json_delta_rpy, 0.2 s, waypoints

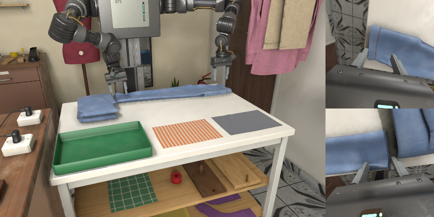R 321 -132 853, 0 10 -100, -1 -100 -10, 65. L 415 441 901, 0 0 -100, -1 -100 0, 64. Base. Camera 1595 -286 1313, -87 28 -41, 31 95 -2

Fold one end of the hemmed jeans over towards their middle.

{"right": {"position": {"x": 0.2, "y": -0.1, "z": -2.9}, "rotation": {"roll": 0.5, "pitch": 0.0, "yaw": 0.1}}, "left": {"position": {"x": 0.5, "y": -0.4, "z": 0.1}, "rotation": {"roll": 0.0, "pitch": 0.1, "yaw": -0.1}}}
